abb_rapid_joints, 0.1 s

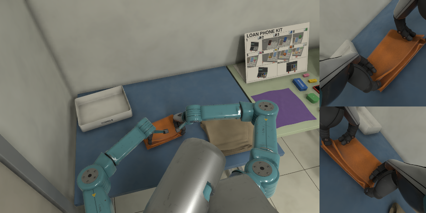R joints 91 58 -87 115 54 -73 66, 535 -251 840, -12 1 -99, 99 -7 -12, 28, tips 15 25 124, 21 68 125, 4 68 125. L joints 94 -1 -89 72 56 -73 61, 577 -90 840, -12 3 -99, -95 27 13, 28, tips 16 -26 124, 21 -69 125, 4 -69 125. Torso joints 205. Base. Camera -5 146 1781, 59 -32 -75, -53 -85 -6
T_ROB_R: MoveAbsJ [91.1,57.7,-86.6,115.2,54.4,-73.1,66.4], vmax, fine, tool0;
T_ROB_R: g_MoveTo 27.9;
T_ROB_R: Set_thumb [15.5,25.3,124.3];
T_ROB_R: Set_index [20.8,68.1,125.5];
T_ROB_R: Set_middle [3.7,68.2,125.3];
T_ROB_L: MoveAbsJ [94.1,-1.2,-88.6,71.8,55.6,-73.0,61.5], vmax, fine, tool0;
T_ROB_L: g_MoveTo 27.8;
T_ROB_L: Set_thumb [15.6,-25.7,123.9];
T_ROB_L: Set_index [21.0,-68.6,125.5];
T_ROB_L: Set_middle [4.1,-68.6,124.9];
Set_torso [204.9];
Set_base [0.0,0.0,0.0];

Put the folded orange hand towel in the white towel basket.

T_ROB_R: MoveAbsJ [91.7,57.6,-86.2,115.0,55.6,-73.9,65.9], vmax, fine, tool0;
T_ROB_R: g_MoveTo 27.7;
T_ROB_R: Set_thumb [15.5,24.7,124.3];
T_ROB_R: Set_index [20.8,68.4,125.5];
T_ROB_R: Set_middle [3.7,68.1,125.3];
T_ROB_L: MoveAbsJ [94.4,-1.3,-88.2,71.7,56.3,-73.6,60.8], vmax, fine, tool0;
T_ROB_L: g_MoveTo 28.2;
T_ROB_L: Set_thumb [15.4,-25.3,124.0];
T_ROB_L: Set_index [21.3,-69.0,125.0];
T_ROB_L: Set_middle [4.0,-68.9,125.1];
